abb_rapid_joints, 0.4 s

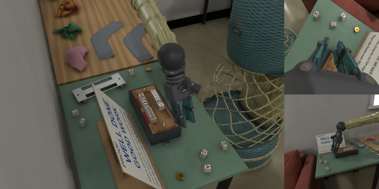R joints 101 3 83 90 109 62 -21, 639 346 108, -9 39 -92, 97 24 0, 26. Torso joints 487. Camera 973 863 822, -24 -67 -70, -94 35 -2
MoveAbsJ [100.7,3.4,82.9,89.7,109.1,61.6,-21.2], vmax, fine, tool0;
g_MoveTo 26.1;
Set_torso [486.9];

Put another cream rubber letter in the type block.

MoveAbsJ [96.1,-6.9,84.8,79.7,110.9,64.0,-34.3], vmax, fine, tool0;
